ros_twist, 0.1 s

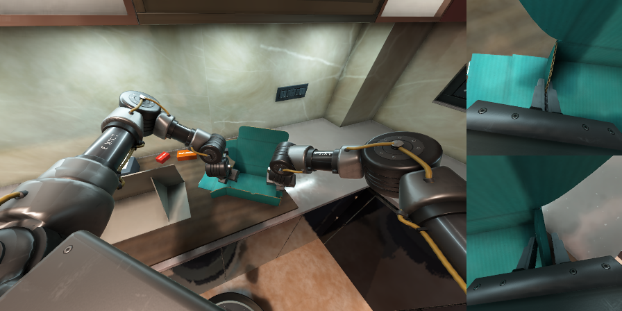R 622 0 39, 51 -6 -86, 13 -98 15, 28. L 575 228 39, 54 0 -84, 0 -100 0, 2. Base. Head 22 42. Camera 123 33 615, 69 28 -67, 37 -93 0

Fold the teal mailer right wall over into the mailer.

right_twist: {linear: {x: -0.008, y: -0.003, z: -0.019}, angular: {x: 0.00, y: 0.00, z: 0.00}}
right_gripper: {position: 0.027}
left_twist: {linear: {x: 0.000, y: 0.000, z: 0.000}, angular: {x: 0.00, y: 0.00, z: 0.00}}
left_gripper: {position: 0.000}
cmd_vel: {linear: {x: 0.000, y: 0.000}, angular: {z: 0.00}}
head: {pan: 0.00, tilt: 0.00}
